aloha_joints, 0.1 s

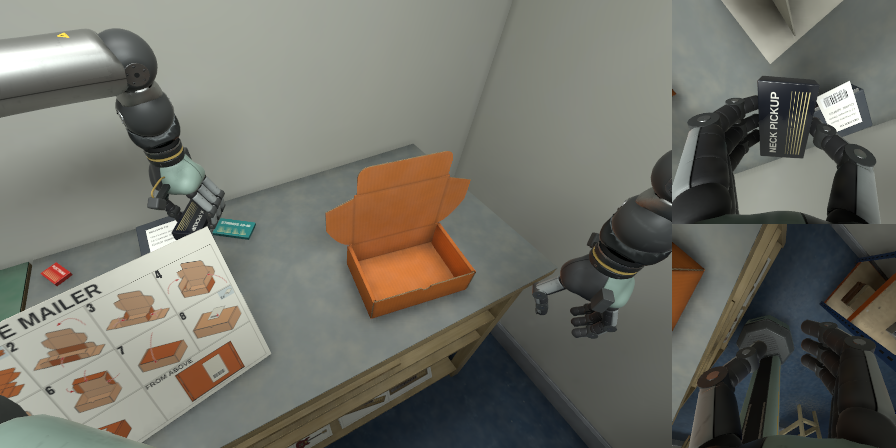R joints 98 53 -105 104 -82 4 -120, 504 -307 145, -3 0 -100, -17 -99 0, 40, tips 0 -30 145, 23 28 146, 0 28 146, -23 28 146. L joints 118 60 -122 97 -80 13 44, 519 408 206, 0 -1 -100, -15 99 -1, 51, tips 0 36 145, 23 -33 147, 0 -33 147, -23 -33 147. Torso joints 810. Base. Camera 133 19 687, 66 16 -73, 24 -97 0
[2.065, 1.040, -2.138, 1.701, -1.395, 0.227, 0.761, 0.40, 0.000, 0.036, 0.145, 0.023, -0.033, 0.147, 0.000, -0.033, 0.147, -0.023, -0.033, 0.147, 1.715, 0.929, -1.833, 1.812, -1.424, 0.069, -2.095, 0.32, 0.000, -0.030, 0.145, 0.023, 0.028, 0.146, 0.000, 0.028, 0.146, -0.023, 0.028, 0.146, 0.810, 0.000, 0.000, 0.000]

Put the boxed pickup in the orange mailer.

[2.087, 0.951, -2.164, 1.778, -1.326, 0.231, 0.983, 0.29, 0.000, 0.019, 0.142, 0.023, -0.025, 0.145, 0.000, -0.025, 0.146, -0.023, -0.023, 0.146, 1.716, 0.930, -1.832, 1.814, -1.425, 0.070, -2.094, 0.32, 0.000, -0.030, 0.145, 0.023, 0.028, 0.147, 0.000, 0.028, 0.146, -0.023, 0.027, 0.146, 0.810, 0.000, 0.000, 0.000]
